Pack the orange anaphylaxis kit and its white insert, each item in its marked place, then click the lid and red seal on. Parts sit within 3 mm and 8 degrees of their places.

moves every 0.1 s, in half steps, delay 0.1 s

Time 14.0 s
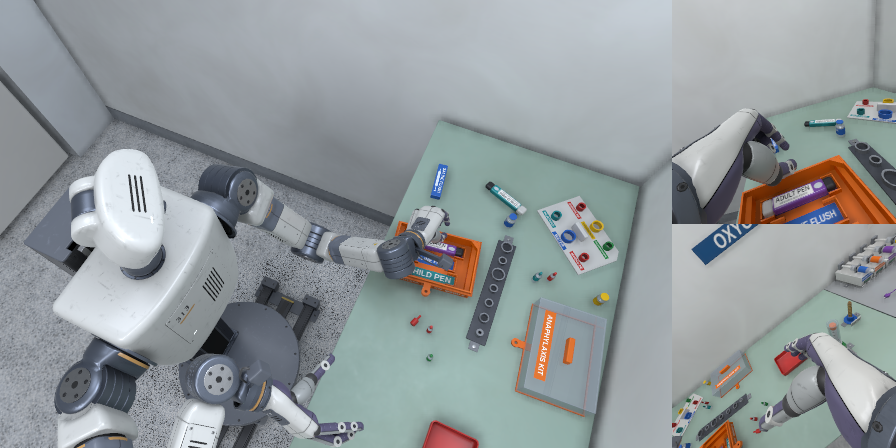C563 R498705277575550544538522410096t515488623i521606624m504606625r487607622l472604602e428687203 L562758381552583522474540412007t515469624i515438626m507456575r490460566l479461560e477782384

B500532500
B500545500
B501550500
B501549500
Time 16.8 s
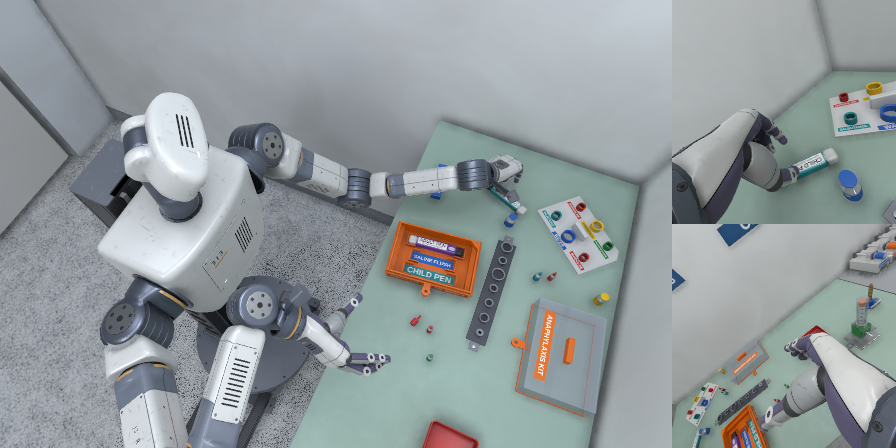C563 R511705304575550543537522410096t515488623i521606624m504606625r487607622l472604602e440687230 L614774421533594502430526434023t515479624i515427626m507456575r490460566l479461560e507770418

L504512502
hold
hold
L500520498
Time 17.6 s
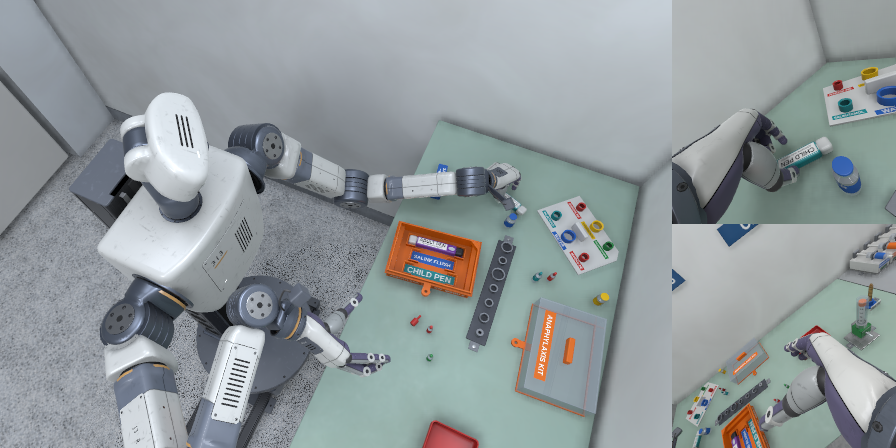C563 R511705304575550543537522410096t515488623i521606624m504606625r487607622l472604602e440687230 L615783421533595502428526436023t515479624i515427626m507456575r490460566l479461560e504772419

L500518500t500494500i500507500
L500508500
L500506500t500495500i500507499
Lt500496500i500507500
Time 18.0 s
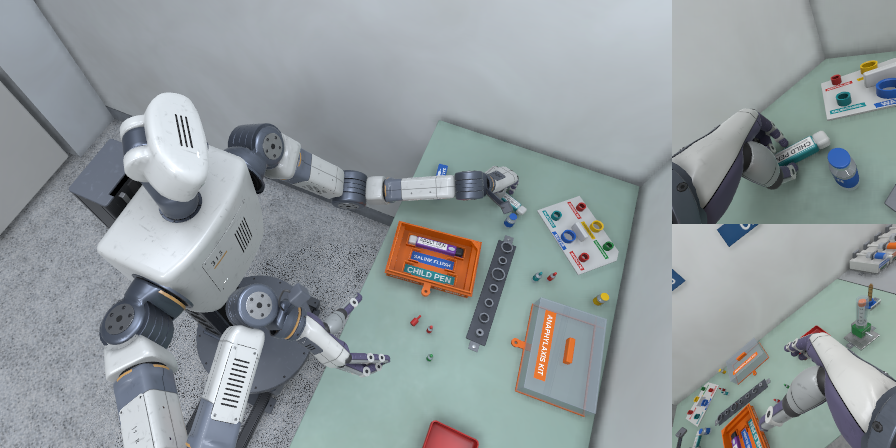C563 R510705304575550543537522410096t515488623i521606624m504606625r487607622l472604602e440687230 L615786421533594502428526436015t515474624i515433626m507456575r490460566l479461560e503773419

L500504500t500501500i500502500
Lt500493498i501509497m500500499r500500499l500500499
Lt501485495i503516494m500500497r500500497l500500497
Lt501479493i503521492l501500497
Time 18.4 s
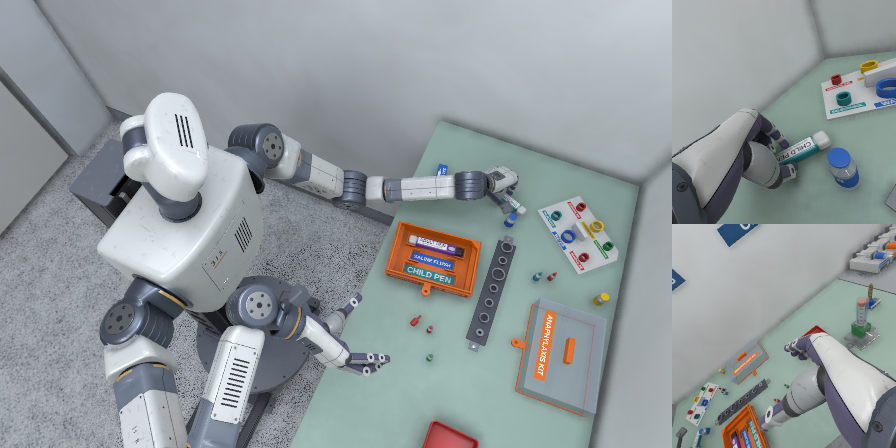C563 R510705304575550543537522410096t515488623i521606624m504606625r487607622l472604602e440687230 L615786421533594502428526436012t516473624i515436625m507456574r490460565l479461559e503773419

Lm500500497r500500497
Lt501486496i502513496m500500497r500500497l501499497
Lt501484496i503515495m500500497
Lt501482495i503517494m500500497r500500497l500500498
L500486500500506500500t501480494i503520493m500500497r500499497l500500498
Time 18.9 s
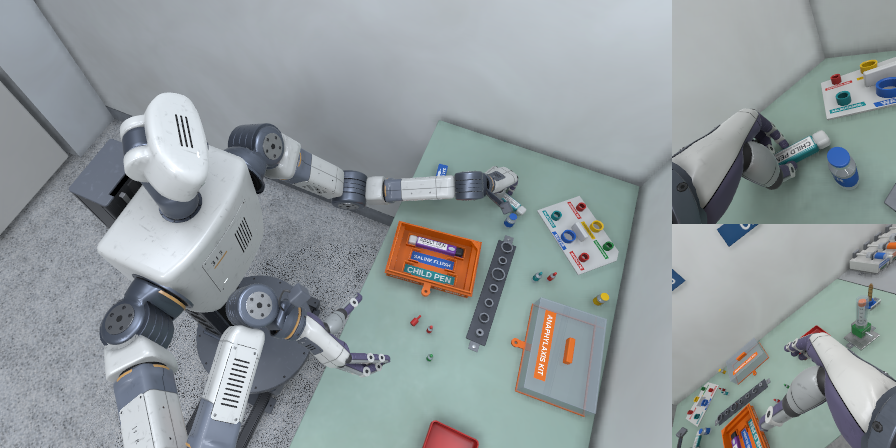C563 R510705304575550543537522410096t515488623i521606624m504606625r487607622l472604602e440687230 L615786421533595502428526436011t516472624i516436625m507456569r490460561l479460555e503773419

L500460502500518498500m500500497l500500498e502494528
L502436504502534498500t501486496i502513496m500500497r500499498l500499498e503488548
L500428504502550498500t501489497i501511497m500500497r500499498l500499498e502482564
L498430502502560498500t501491498i501509498m500500497
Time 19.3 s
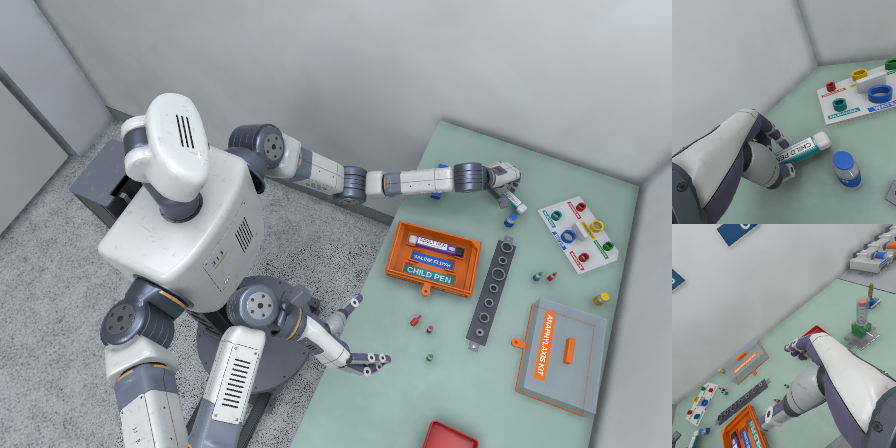C563 R511705304575550543537522410096t515488623i521606624m504606625r487607622l472604602e440688230 L615780421533594498421527445011t515472624i516436625m507456566r490459558l479460553e503772424

L496438500502564496500t501488497i501511497m500499498r500499499l500499499
L493448492502564496500t502486496i502514496r499499499
L483458485500564496500t502483495i503516495r499498499
L475468476500564496500t502481495i503517494
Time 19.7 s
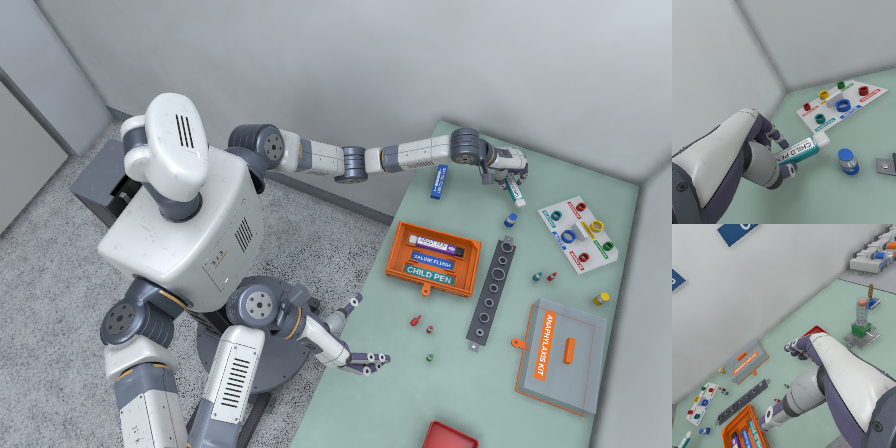C563 R511705304575550543537522410096t515488623i521606624m504606625r487607622l472604602e440688230 L614767420531594485405529489012t515473624i515436625m507455563r490458556l478458551e503765440

L468480472500566496500t502479494i503519493
L466488468500566496500
L466492466498564498500
L466494466498564498500
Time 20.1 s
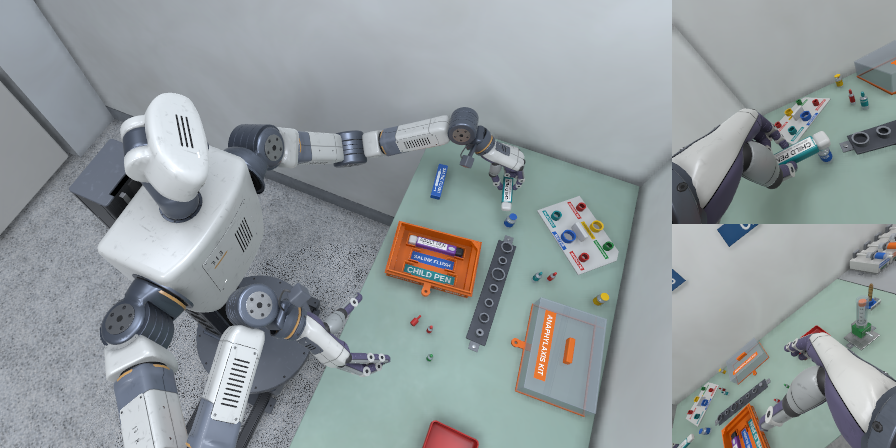C563 R511705304575550543537522410096t515488623i521606624m504606625r487607622l472604602e440688230 L608763414525594475409531527012t515472624i515437625m507455563r490457556l478458551e503762447

L464496464498564496500
L462496462498564496500
L460494460498564498500
L460492460498564498500
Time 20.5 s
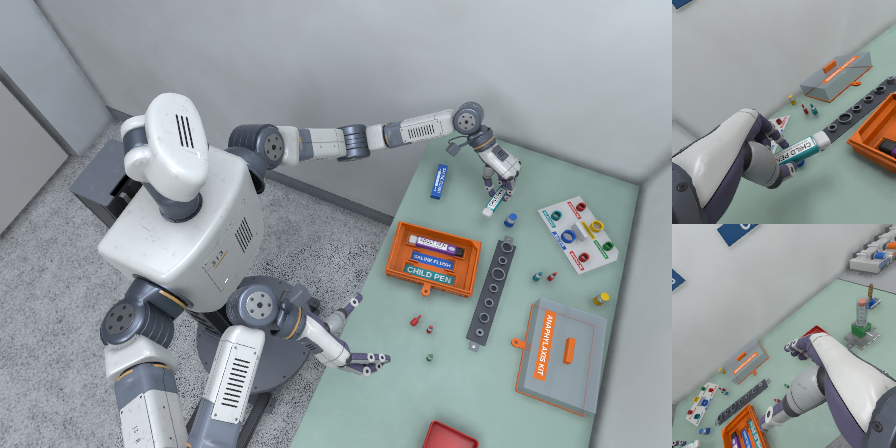C563 R511705304575550543537522410096t515488623i521606624m504606625r487607622l472604602e440687230 L599762406512593465434534567012t515472624i515437625m507455563r490457556l478458551e507757448

L459494455496564498500
L453494451496562498500
L447496445498562498500
L440498438498564498500
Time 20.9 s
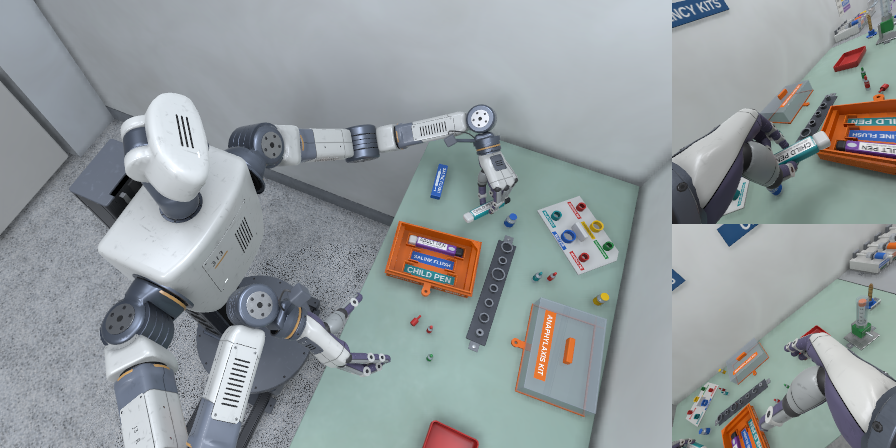C563 R511705304575550543537522410096t515488623i521606624m504606625r487607622l472604602e440687230 L591760397499592461465536587012t515472624i515437625m507455563r490457556l478458551e511754444

L432504430498564500500
L423508419496560500500e512504467
L415512413498552500500e503508482
L411514410498542500500e493514492
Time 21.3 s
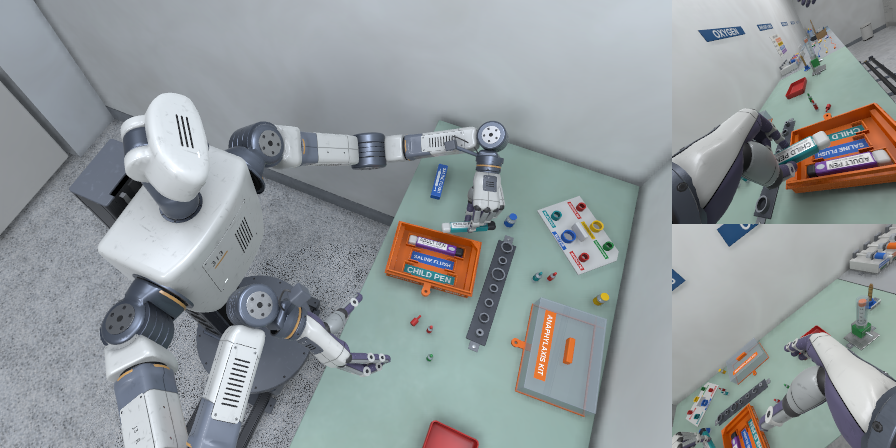C563 R511705304575550543537522410096t515488623i521606624m504606625r487607622l472604602e440687230 L575761381482592464511538592012t515472624i515437625m507455563r490457556l478458551e516754436

L411518412498530502500e487526487
L426526427498520502500
L451540451500512502500
L476548474500506502500
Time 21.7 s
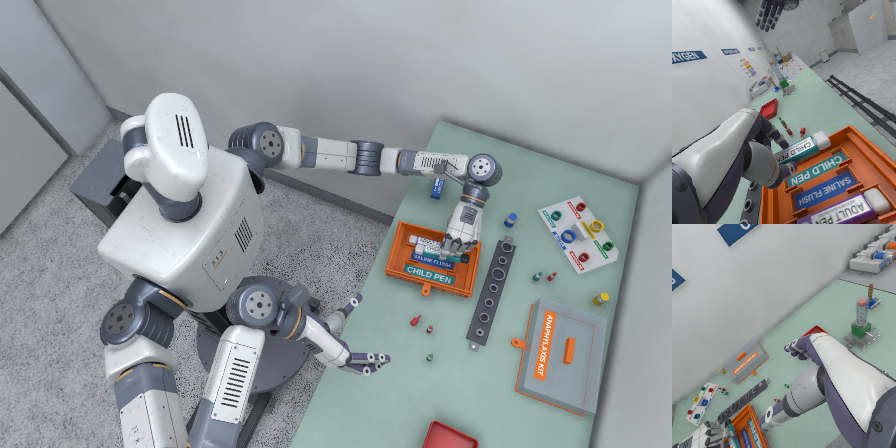C563 R511705304575550543537522410096t515488623i521606624m504606625r487607622l472604602e440688230 L558766365475591468529539587012t515472624i515437625m507455563r490457556l478458551e513760434

L491550489498504500500t502486496i502512496
L498538498498502500500t501491498i501507498
L500518500
hold
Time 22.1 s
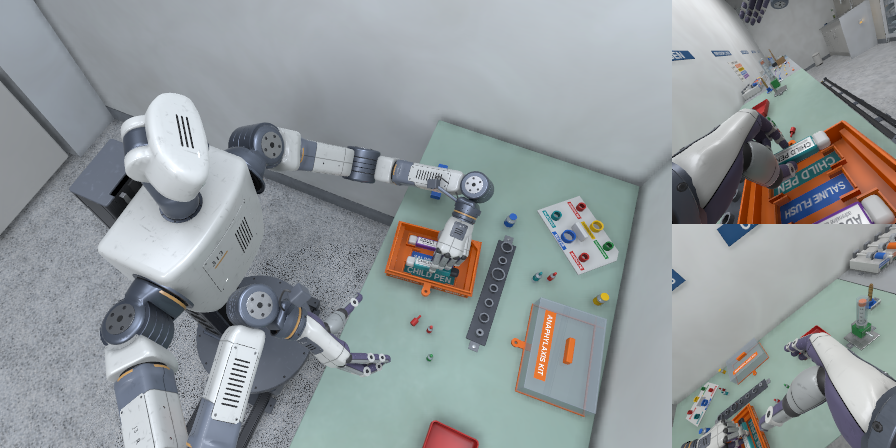C563 R511705304575550543537522410096t515488623i521606624m504606625r487607622l472604602e440687230 L556774363474591468532539586012t515472624i515436625m507455563r490457556l478458551e511762433

hold
hold
L502496498506502502500
L504496498510502505500
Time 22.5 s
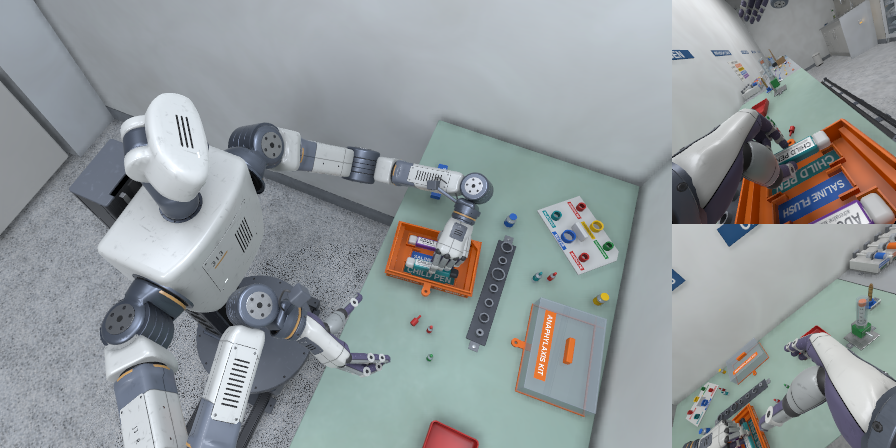C563 R511705304575550543537522410096t515488623i521606624m504606625r487607622l472604602e440687230 L556774363473591468531539586013t515473624i515436625m507455563r490457556l478458551e510762433

L502512498
L500532498
L500538500
L500530500
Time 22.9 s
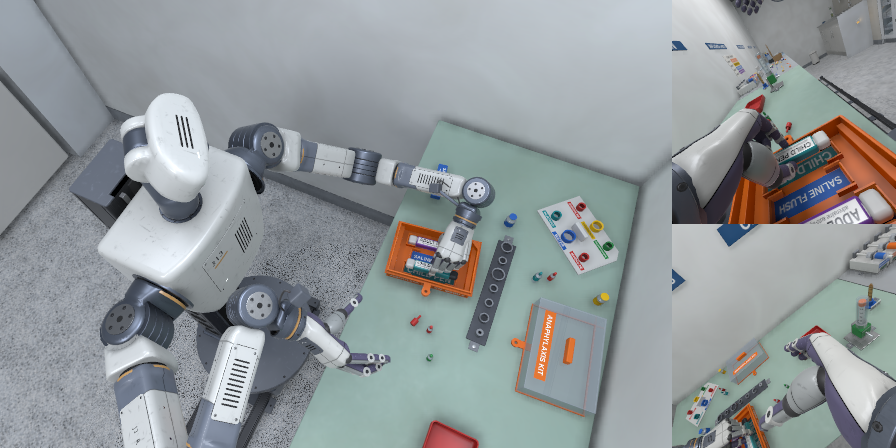C563 R511705304575550543537522410096t515488623i521606624m504606625r487607622l472604602e440687230 L556778363471592472531536588013t515473624i515436625m507455563r490457556l478458551e511762431

L500520500
L500512500
L496506502
L494504502
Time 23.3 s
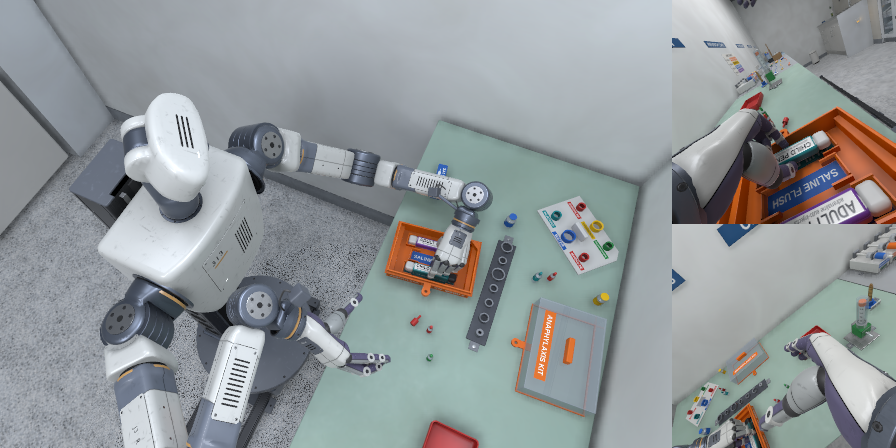C563 R511705304575550543537522410096t515488623i521606624m504606625r487607622l472604602e440687230 L556782363471592472531536588013t515473624i515436625m507455563r490457556l478458551e511763431

L496504502502500506500
L502506502503502510500
L504506502506502508500t502490498i501509498
L502504504506500502500t502491498i501508498
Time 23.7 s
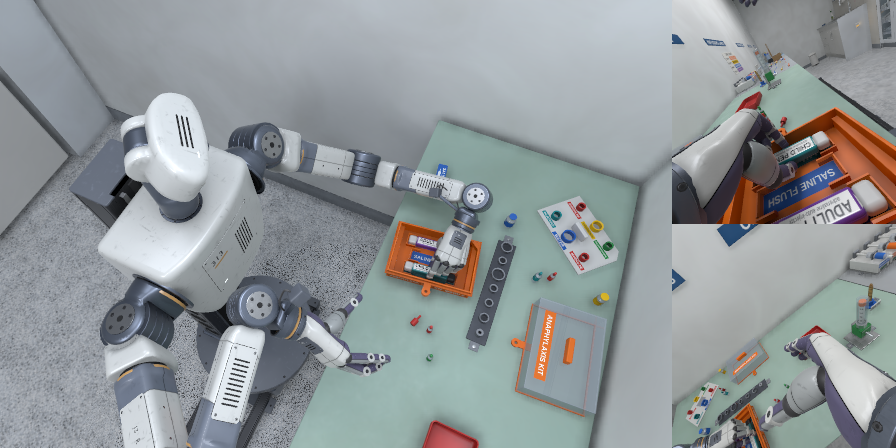C563 R511705304575550543537522410096t515488623i521606624m504606625r487607622l472604602e440687230 L556783363467591474530536588012t515473624i515436625m507455563r490457556l478458551e511763431

L500506502506500498500
L500510498506500496500
L500508498506500498500t502491497i502510497
Lt501489497i502512497
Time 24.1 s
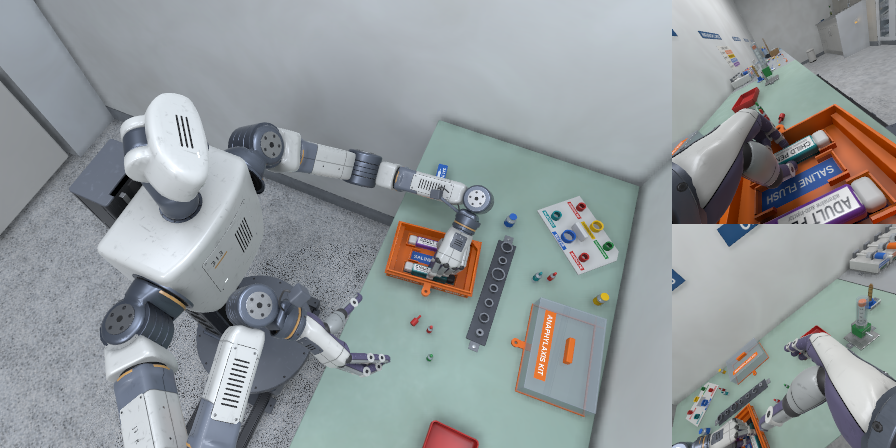C563 R511705304575550543537522410096t515488623i521606624m504606625r487607622l472604602e440687230 L556785363468592478530532590012t516472624i515435625m507455563r490457556l478458551e511762430

Lt500492498i501509498
Lt501492498
hold
Lt501496499i501505499
Lt501500500i500501500
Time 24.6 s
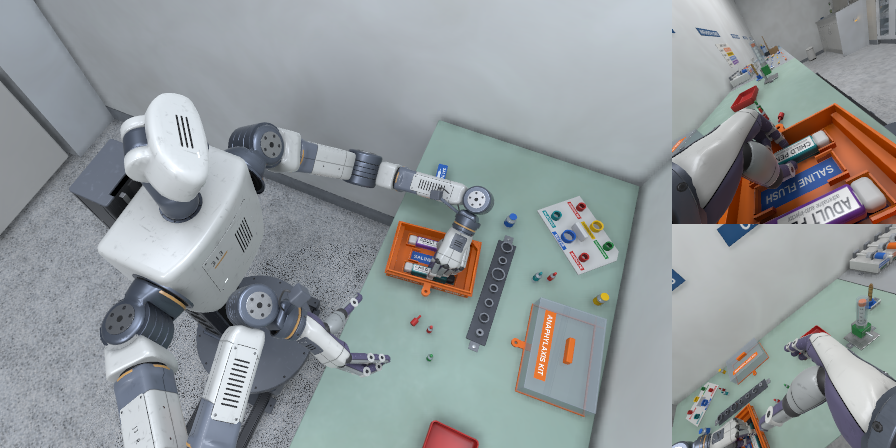C563 R511705304575550543537522410096t515488623i521606624m504606625r487607622l472604602e440687230 L556785363468592478530532590012t515472624i515435625m507455563r490457556l478458551e512762430

Lt500502500i500498500
Lt500504500i500496500
hold
L500502500
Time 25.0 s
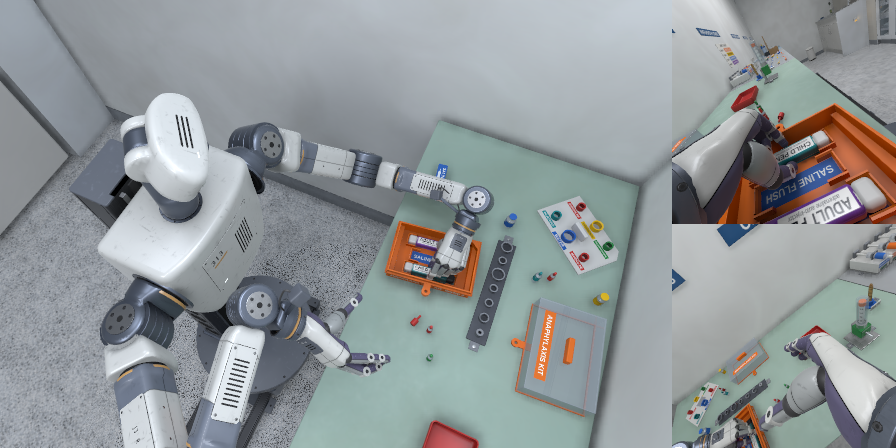C563 R511705304575550543537522410096t515488623i521606624m504606625r487607622l472604602e440687230 L556785363468592478530532590016t516474624i515432626m507455563r490457556l478458551e512762430

Lt500503500
Li500498500
Lt499504501
hold
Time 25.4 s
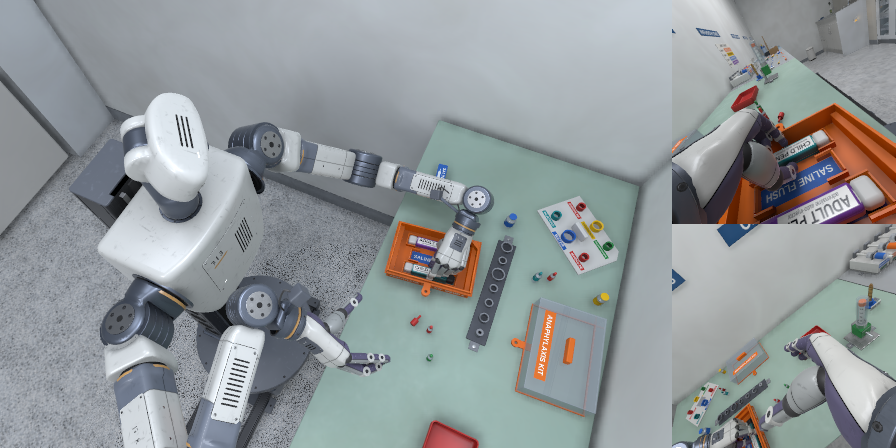C563 R511705304575550543537522410096t515488623i521606624m504606625r487607622l472604602e440687230 L556785364468592478530532590017t516475623i515431625m507455563r490457556l478458551e512762430

L502500502t499505501i500498500
L502500504i500498500
L502494504i500498500
L500486502t500505501
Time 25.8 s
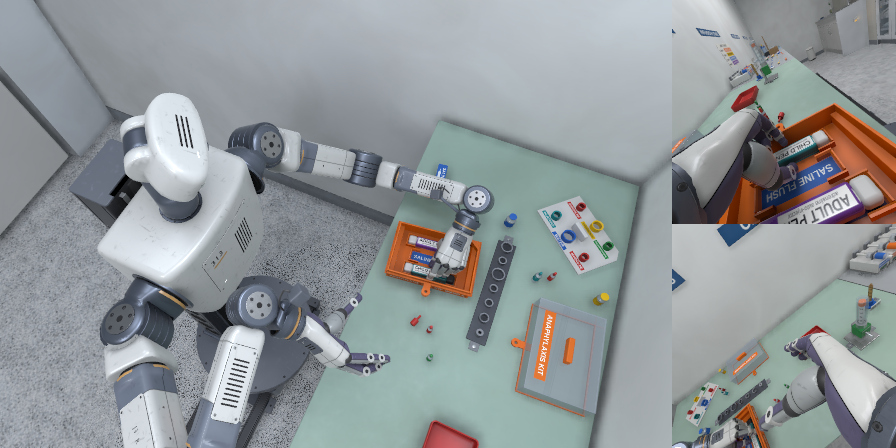C563 R510705304575550543537522410096t515488623i521606624m504606625r487607622l472604602e440688230 L556784364468592478530532590018t516475624i515430625m507455563r490457556l478458551e512762430

L502474502t500502500m500500501
L502462504t500498500m500501505r500501502l500500503
L502460506m500502507r500502506l500501504
L502464504m500501507r500501504l501502506
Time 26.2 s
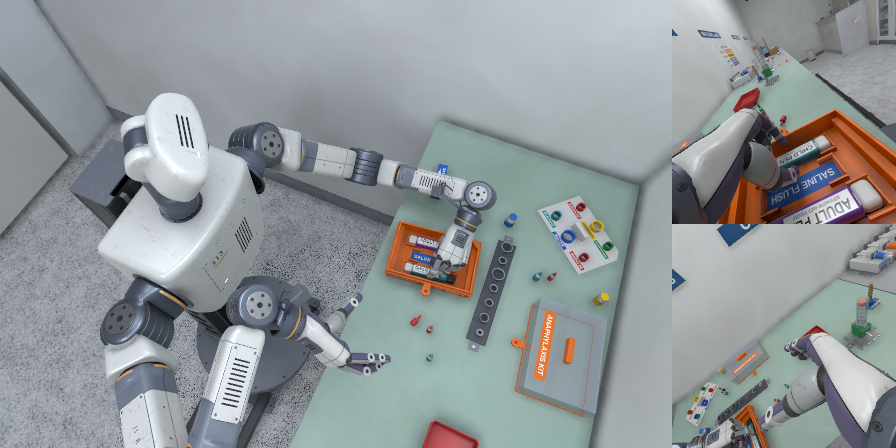C563 R511705304575550543537522410096t515488623i521606624m504606625r487607622l472604602e440688230 L556780365468592478530532590022t515479624i515429625m507455565r490457556l478458552e513761431

L502474502m499500506r500501506
Lr500501505l500500502
Lr500502503l500500502
Li500501500m500500501r500500502
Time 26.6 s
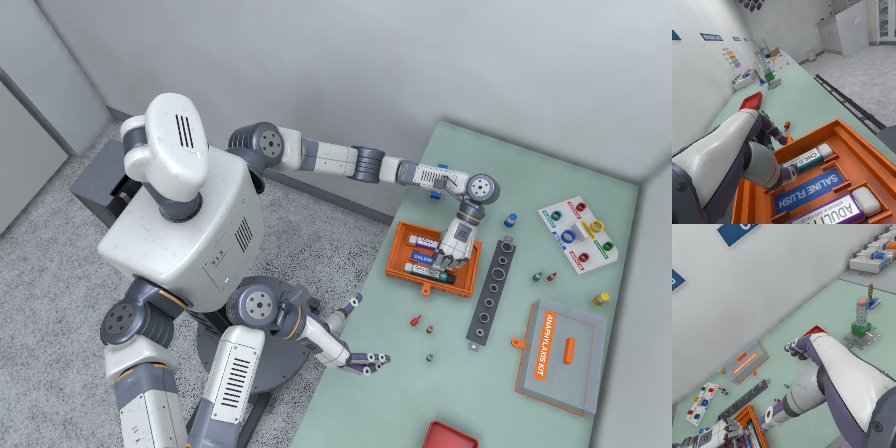C563 R511705304575550543537522410096t515488623i521606624m504606625r487607622l472604602e440687230 L557774365468592478530532590020t515477624i515428625m506457573r490459564l478460557e514759431

Lm500500501r500500501l501501502
L500496502
L501478510502494500500
L505460524504486502500
L509462553506474504500
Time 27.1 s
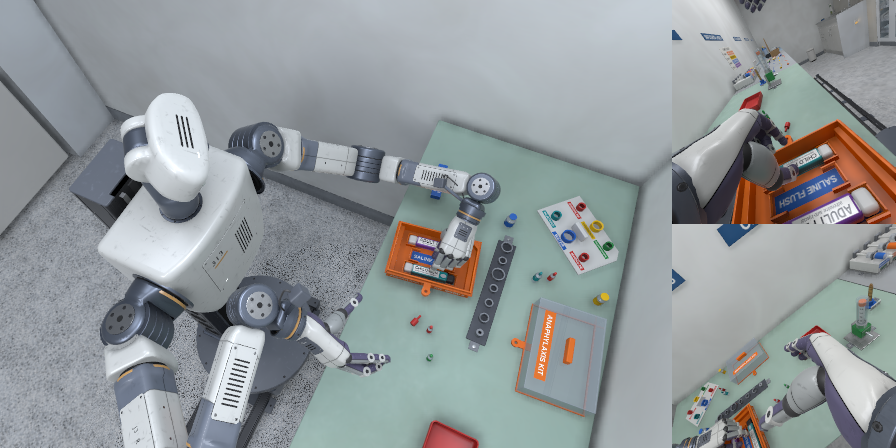C563 R511705304575550543537522410096t515488623i521606624m504606625r487607622l472604602e440687230 L557773366468592478529531590019t515477624i515429625m506457574r490460566l479461560e514759432

L513474579508462506500t500503500i500497500
L516484597511450509500
L518488603511440513500
L518492601511436515500
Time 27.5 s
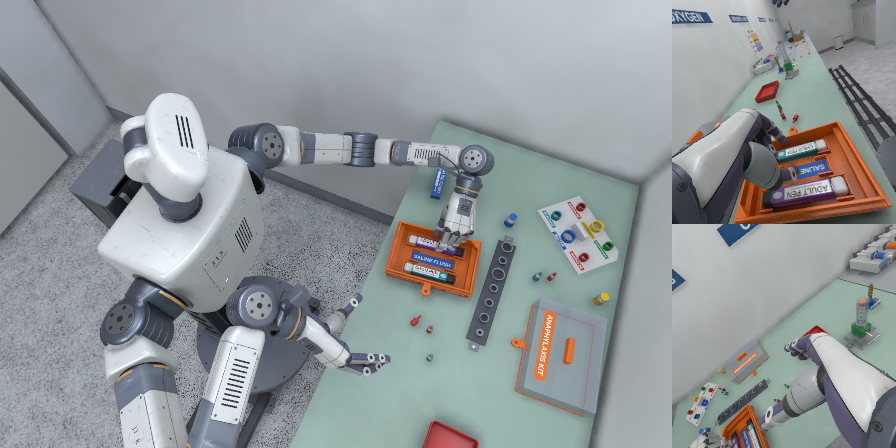C563 R511705304575550543538522410096t515488623i521606624m504606625r487607622l472604602e440688230 L559767380470592476504527596023t515479624i515427625m506457574r490460566l479461560e509757445

L516494595511434517500
L516498591509434517500
L514502591507436518500
L514506591505436518500
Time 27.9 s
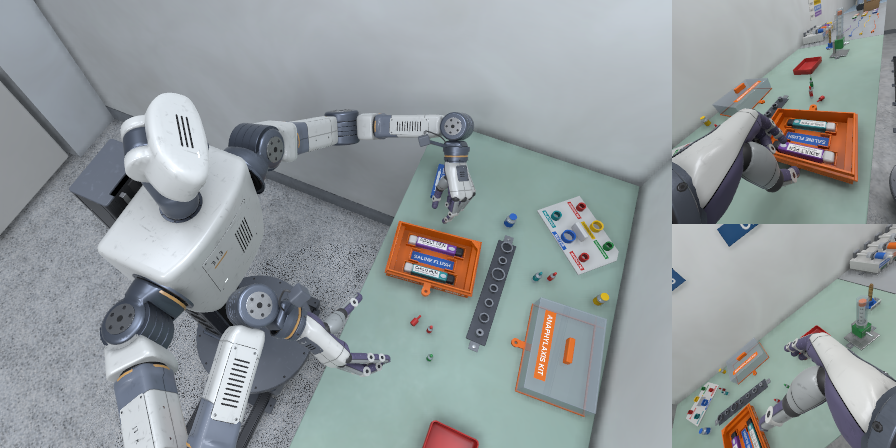C563 R511705304575550543538522410096t515488623i521606624m504606625r487607622l472604602e440688230 L563765400473591469457517589024t515480624i515426625m506457574r490460566l479461560e497754461

L516510593503436518500
L516514599499436518500
L518516603499438518500
L516520597497446516500
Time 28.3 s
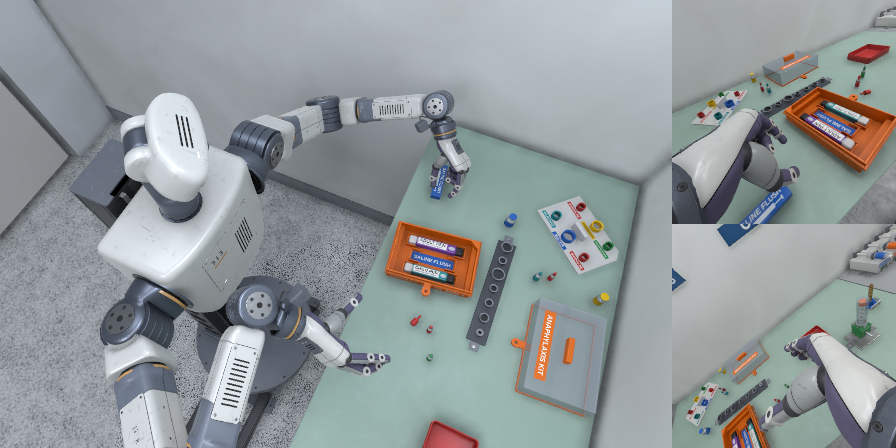C563 R511705304575550543538522410096t515488623i521606624m504606625r487607622l472604602e440688230 L566767419477588459421508561024t515480624i515426625m506457574r490460566l479461560e484753471

L513524583497458512500
L509534557498472508500
L506538532500484506500
L503528512500492502500
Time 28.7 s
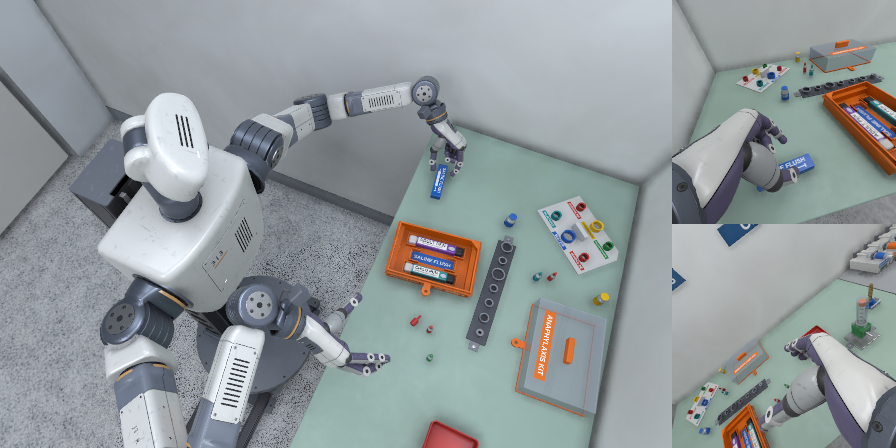C563 R511705304575550543538522410096t515488623i521606624m504606625r487607622l472604602e440688230 L569772435484585450406501533024t515480624i515426625m506457574r490460566l479461560e477755473

hold
hold
hold
hold
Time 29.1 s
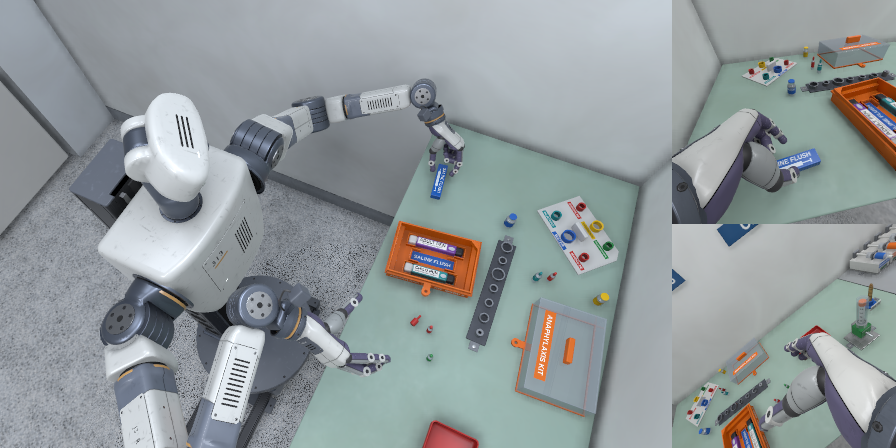C563 R511705304575550543537522410096t515488623i521606624m504606625r487607622l472604602e440687230 L570775437485585449404501529024t515480624i515426625m506457574r490460566l479461560e476756472

L500522500
L500542498500500502500
L500548498
L500540500
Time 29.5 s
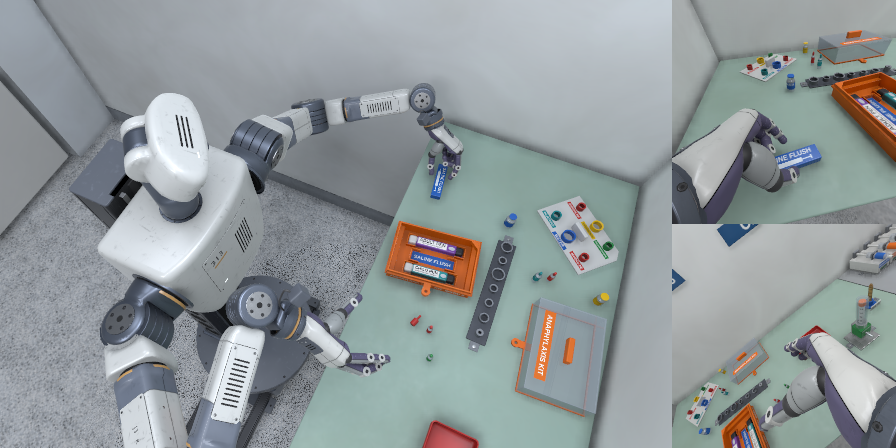C563 R511705304575550543537522410096t515488623i521606624m504606625r487607622l472604602e440687230 L570780437484585449404500530024t515480624i515426625m506457574r490460566l479461560e475758472

L500530500
L500518500t500494500i500505500
L500508500
L500504500i500505500
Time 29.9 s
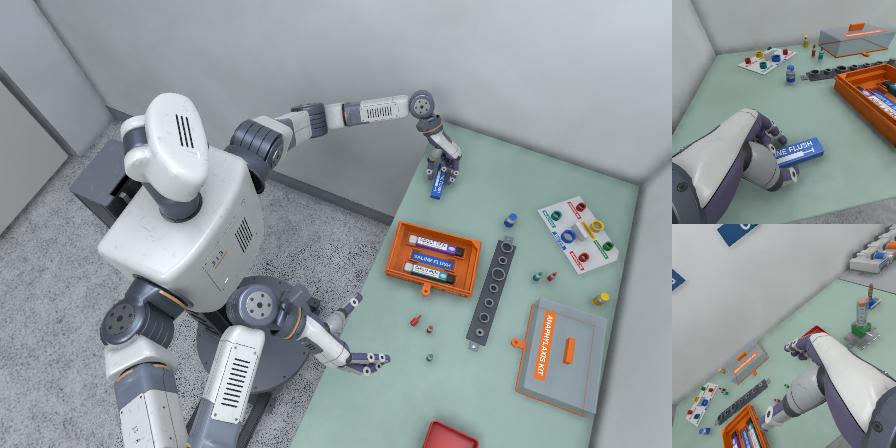C563 R511705304575550543537522410096t515488623i521606624m504606625r487607622l472604602e440687230 L570786437484585449404500530020t515477624i515428626m506457574r490460566l479461560e475760470

L500502500t500495500i500505500
Lt500496500i500505500
Lt500496500i500506500
Lt500496499i500505499
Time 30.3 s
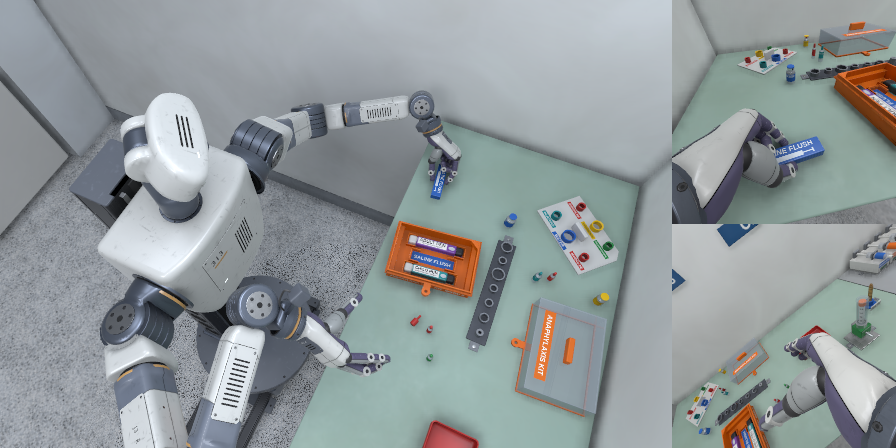C563 R511705304575550543537522410096t515488623i521606624m504606625r487607622l472604602e440687230 L570786437484585449404500530013t515473625i515433626m506457574r490460566l479461560e474760470

Lt501488496i502513496m500500498r500499498l500500498
Lt502480493i503520493m500500497r500500497l501500497
Lt502479493i503520493m500500497r500500497
Lt502478493i503520493m500500497r500500497l501499497
Lm500500497r500500497
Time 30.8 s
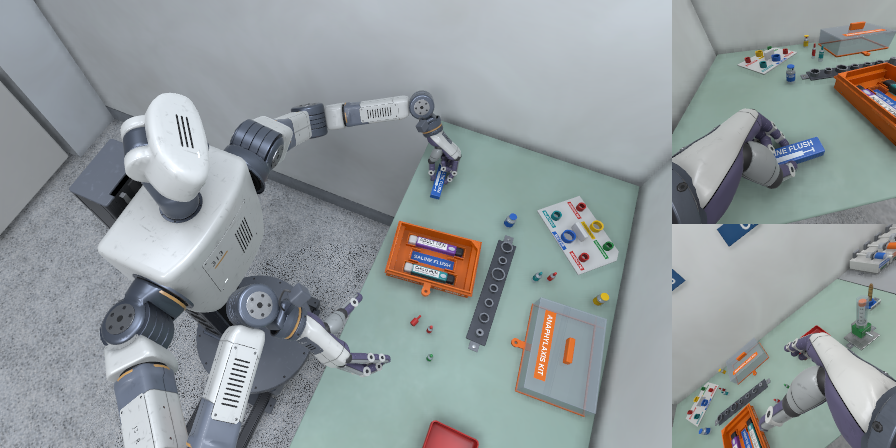C563 R511705304575550543537522410096t515488623i521606624m504606625r487607622l472604602e440687230 L570786437484585449404500530011t515472624i516435625m506457571r490460563l479461557e474760470

L498488498500498500500i502521493m500500497r500500497l500500498
L498464492500494500500m500500497r500500497l500500498
L495450478500484498500
L489450455498472496500m500500497r500499497l500499498
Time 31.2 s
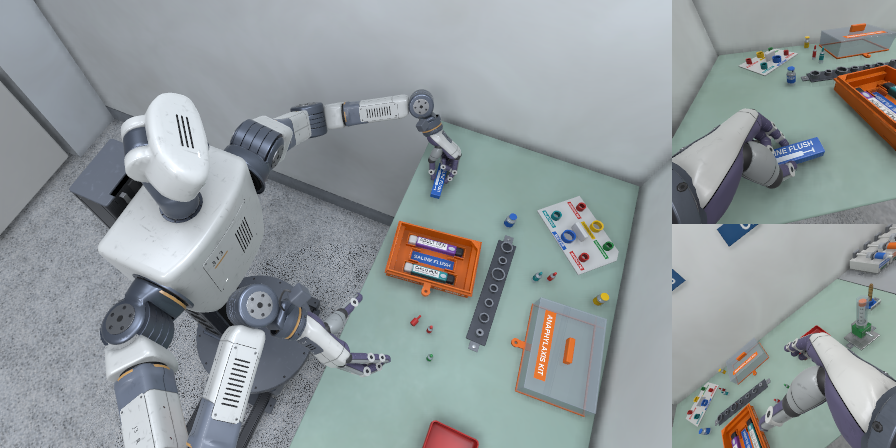C563 R511705304575550543537522410096t515488623i521606624m504606625r487607622l472604602e440687230 L570783436485585449404500528011t515472624i515435625m506456567r490460560l479460554e474759471

L482462433496460496500
L481470421496450494500
L479476417496444494500m500499498r500499499l500499499
L479478421498442494500e477552452
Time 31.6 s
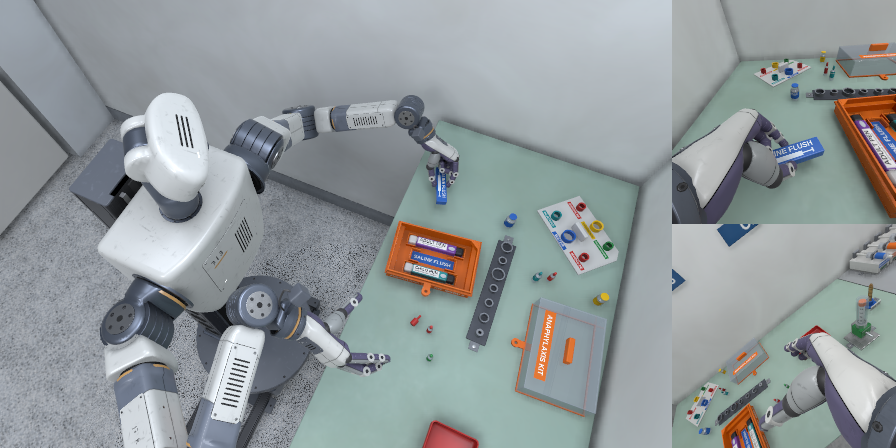C563 R511705304575550543537522410096t515488623i521606624m504606625r487607622l472604602e440687230 L567774422505584447400504497011t515472624i515435625m506456564r490459557l478459552e465765468

L483480425498440492500e494560436
L484482427498440492500m500499499r500499499
L484486427500440492500
L484488427500440492500
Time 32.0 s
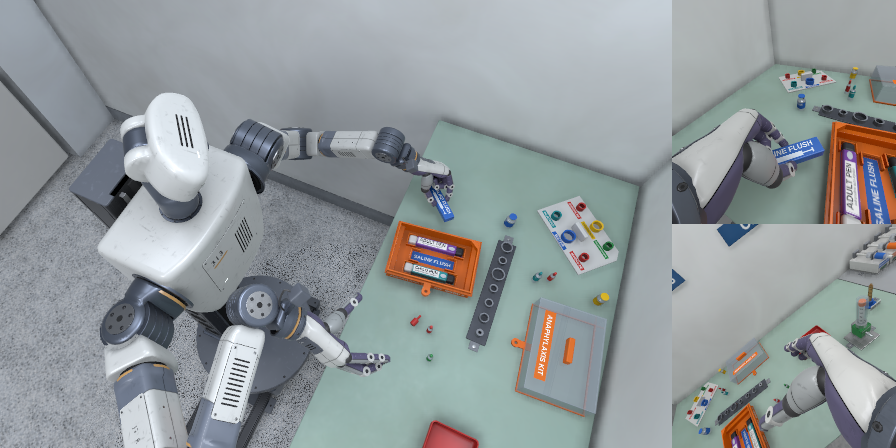C563 R511705304575550543537522410096t515488623i521606624m504606625r487607622l472604602e440688230 L564771408527583452408508462012t515472624i515435625m506455563r490458556l478458551e465775457

L485490425502440492500
L485492423504440492500
L485494417504440494500
L484496409504442494500
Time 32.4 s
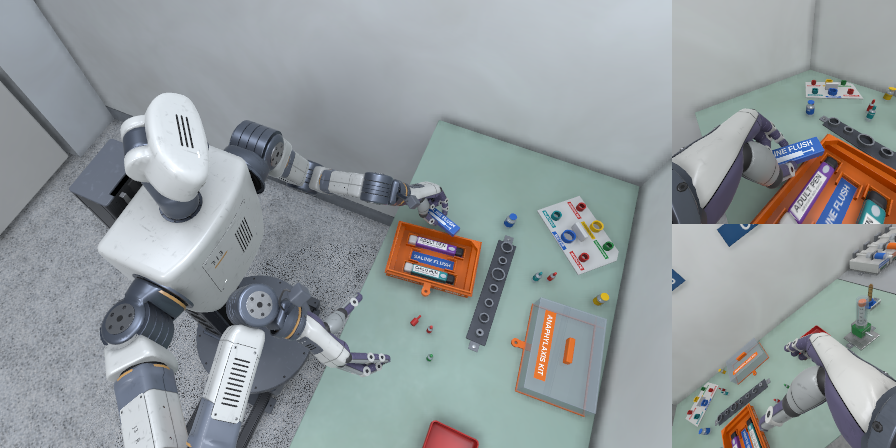C563 R511705304575550543537522410096t515488623i521606624m504606625r487607622l472604602e440687230 L562769394549581469433513427012t515472624i515435625m506455562r490458556l478458551e472785434

L484500409506446496500e542504368
L485508419506456496500e531496394
L490520439504470498500
L494532466502482498500
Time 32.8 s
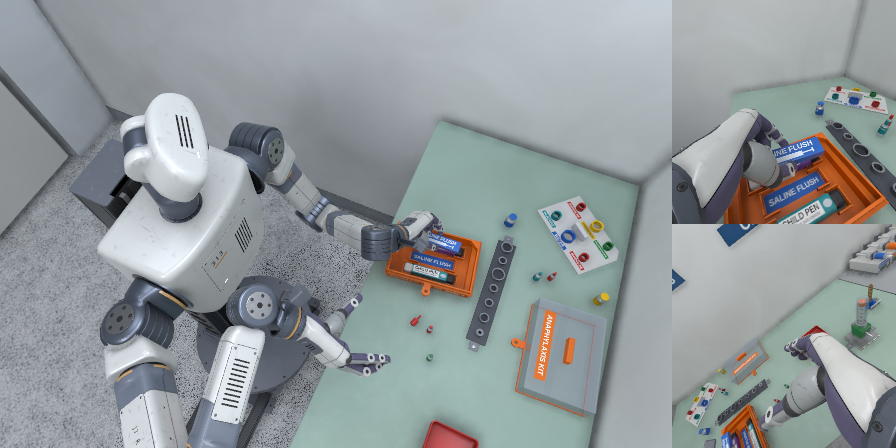C563 R511705304575550543537522410096t515488623i521606624m504606625r487607622l472604602e440687230 L559768377560580492464517408012t515472624i515435625m506455562r490458556l478458551e480787408

L499530486502490500500
L500518496
hold
hold
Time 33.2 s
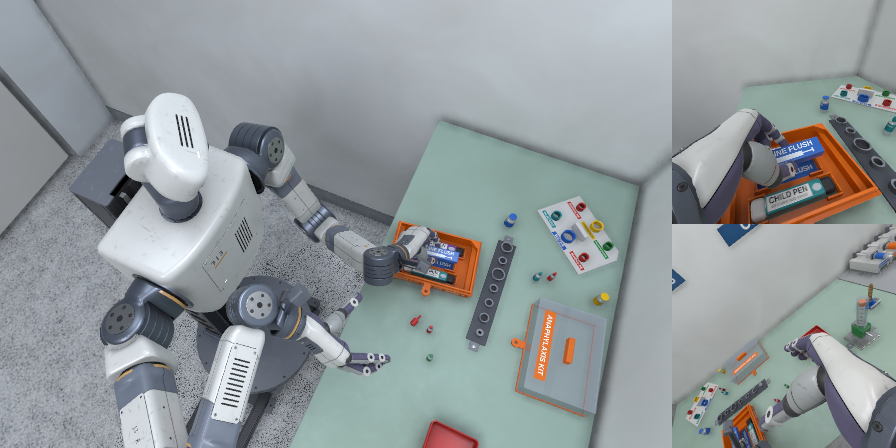C563 R511705304575550543537522410096t515488623i521606624m504606625r487607622l472604602e440687230 L558773372561579499473519406012t515472624i515435625m506455562r490458556l478458551e479787402

hold
L500520502498500500500
L500540502
L500542502
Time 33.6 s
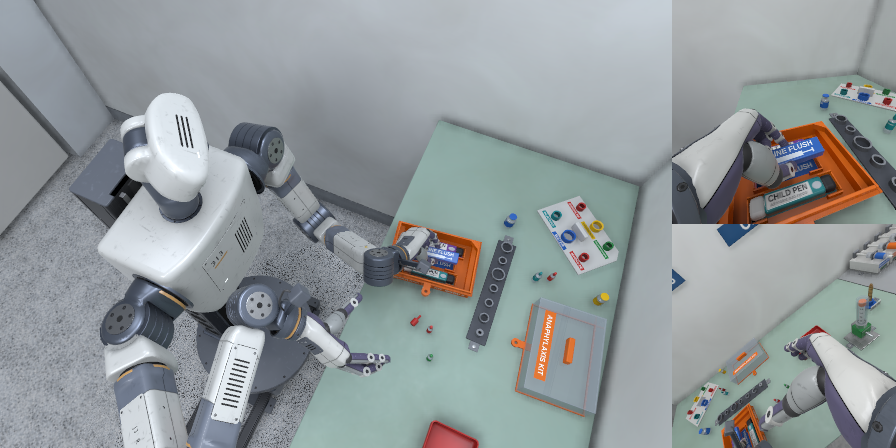C563 R511705304575550543537522410096t515488623i521606624m504606625r487607622l472604602e440687230 L558777372561579498473518406012t515472624i515435625m506455562r490458556l478458551e477788403

L500530500
L500520500
L500512500
L496506502
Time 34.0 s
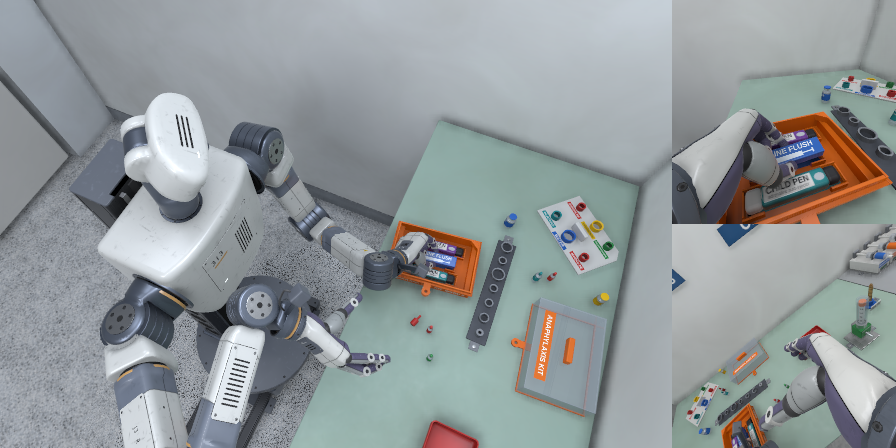C563 R511705304575550543537522410096t515488623i521606624m504606625r487607622l472604602e440687230 L558782372561579498473518406012t515472624i515435625m506455562r490458556l478458551e474789404

L494502502
L496502502502500506500
L502504500503500510500e514496495
L502504496501500510500
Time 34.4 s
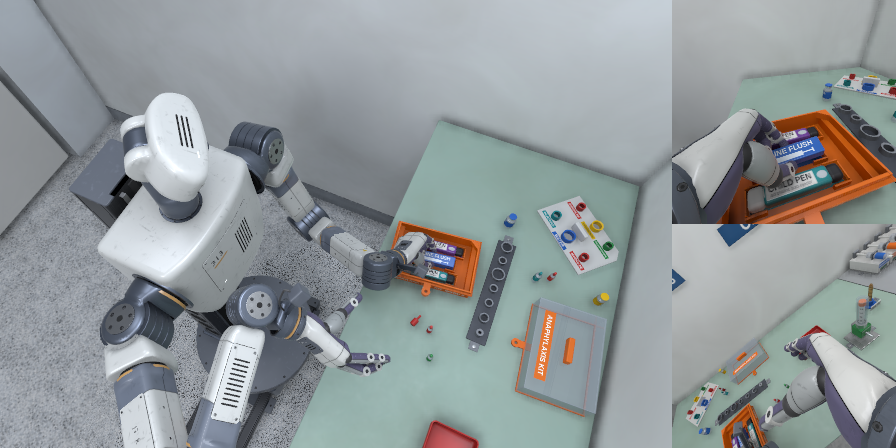C563 R511705304575550543537522410096t515488623i521606624m504606625r487607622l472604602e440687230 L557782372559581498472518406012t515472624i515435625m506455562r490458556l478458551e474789404

L500502496496500506500
L502504502482500507500t501479494r499499500
L504504508469500510500
L504504508475500509500
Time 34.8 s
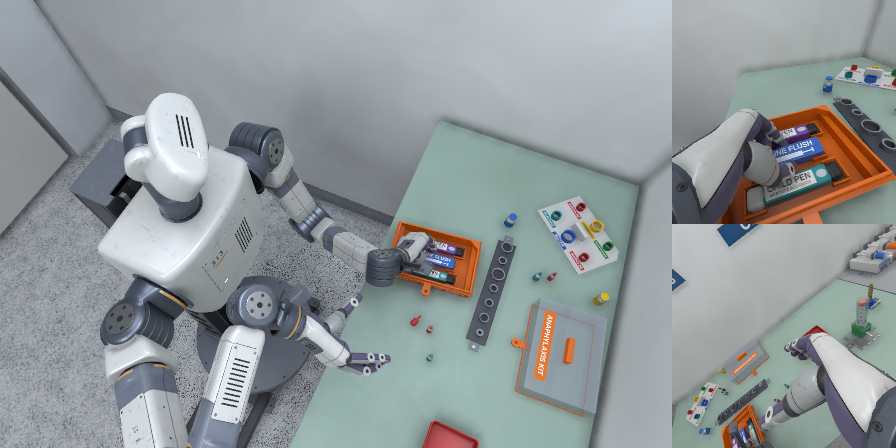C563 R511705304575550543537522410096t515488623i521606624m504606625r487607622l472604602e440688230 L558783372554584492471509405012t515471624i515434625m506455562r490457556l478458551e475789403

hold
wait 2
Lt501489497i502511497
Lt500500499i500501500
Lt500502500i500498500
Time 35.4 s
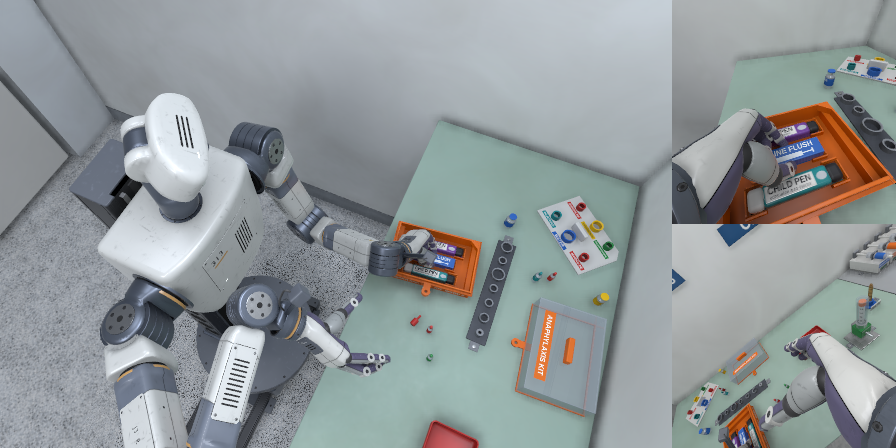C563 R511705304575550543537522410096t515488623i521606624m504606625r487607622l472604602e440688230 L558784373552584486471501404012t515472624i515434625m506455562r489457556l478458551e474789402

Lt500503500i500496500
hold
Lt500502500
L500494500t500502500
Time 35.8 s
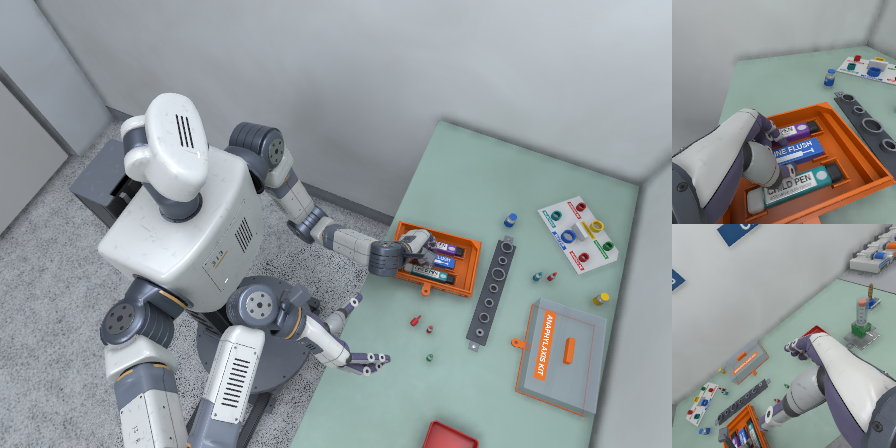C563 R511705304575550543537522410096t515488623i521606624m504606625r487607622l472604602e440688230 L558784373552584486471501404016t514474624i515431626m506455562r489457556l478458551e474789402

L500486500t500503500
L500474500m500500501
L500464500t501501500i500501500m500501505r500500503l501501504
L500462498t501500500m500501506r500502506l500501503e524492493
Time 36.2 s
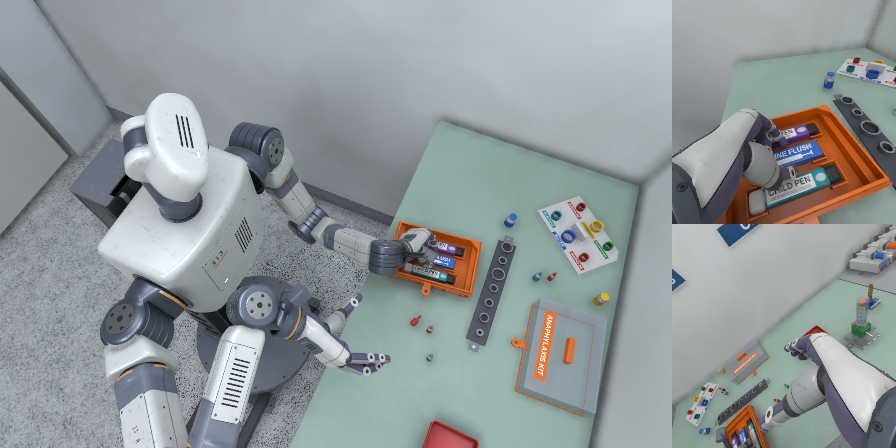C563 R511705304575550543537522410096t515488623i521606624m504606625r487607622l472604602e440688230 L558781373552584486471501404019t514476624i515430626m506455562r489457556l478458551e475788401

L500468498m500500506r500501503l501503504
L500480500m500500503r500502505l501502503
Lm500500502r500501505l501501503
L500498500m500500502r500502503
